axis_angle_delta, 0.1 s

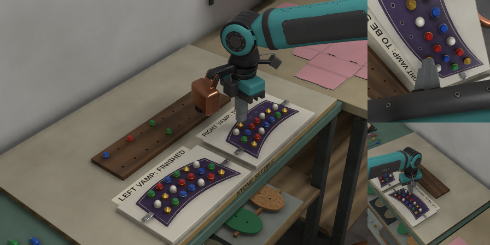R 479 238 868, 0 0 -100, -100 -8 1, 0. Camera -405 901 1648, 70 -40 -59, -51 -86 -3

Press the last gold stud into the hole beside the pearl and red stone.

position: 0.1 0.0 -0.2; gripper: 0.0
